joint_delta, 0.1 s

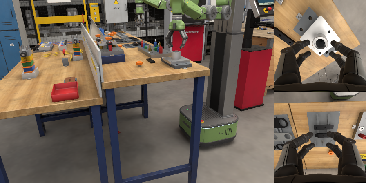R joints 26 15 85 15 116 153 0, 528 -412 1071, 0 0 -100, 0 100 0, 36, tips 19 -26 146, 18 26 147, -18 26 146, -18 -25 146. L joints 23 9 73 30 58 -145 -12, 538 390 995, 0 0 -100, -69 72 0, 56, tips 18 36 146, 18 -36 146, -18 -36 146, -18 36 146. Torso joints 740. Base. Camera 1121 1596 1225, -24 -90 -37, -96 27 -4

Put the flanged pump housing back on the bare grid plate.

R500500500500500500500501t500500500i500501500m500500500r500500500 L500496469521478528477501t500500500i500500500m500500500r500500500 B500500500
